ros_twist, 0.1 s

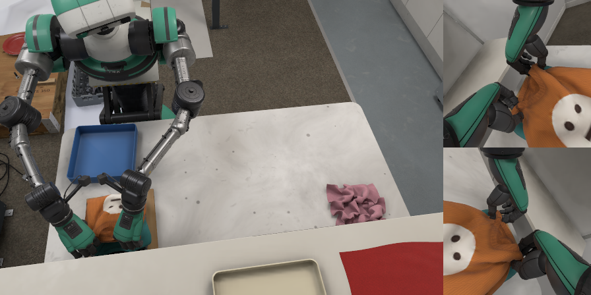R 750 -64 96, -7 -6 -100, 80 60 -9, 3, tips 16 40 123, 21 59 125, 4 58 125, -12 58 122, -28 60 109. L 744 52 94, -9 6 -99, -86 49 11, 5, tips 15 -39 123, 21 -59 125, 4 -59 125, -13 -58 122, -28 -59 110. Base. Camera 1092 262 1093, -53 8 -85, 13 99 2

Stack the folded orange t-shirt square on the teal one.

right_twist: {linear: {x: 0.009, y: 0.009, z: 0.006}, angular: {x: 0.00, y: 0.00, z: 0.00}}
right_gripper: {position: 0.017}
right_thumb: {thumb_x: -0.004, thumb_y: -0.017, thumb_z: -0.001}
right_index: {index_x: 0.000, index_y: 0.000, index_z: 0.000}
right_middle: {middle_x: 0.000, middle_y: 0.000, middle_z: 0.000}
right_ring: {ring_x: 0.000, ring_y: 0.020, ring_z: -0.001}
right_little: {little_x: 0.000, little_y: 0.000, little_z: 0.000}
left_twist: {linear: {x: 0.013, y: -0.006, z: 0.005}, angular: {x: 0.00, y: 0.00, z: 0.00}}
left_gripper: {position: 0.018}
left_thumb: {thumb_x: 0.001, thumb_y: 0.025, thumb_z: -0.001}
left_index: {index_x: 0.001, index_y: -0.010, index_z: -0.003}
left_middle: {middle_x: 0.000, middle_y: 0.000, middle_z: 0.000}
left_ring: {ring_x: -0.004, ring_y: -0.042, ring_z: 0.006}
left_little: {little_x: 0.009, little_y: -0.015, little_z: 0.000}
cmd_vel: {linear: {x: 0.000, y: 0.000}, angular: {z: 0.00}}
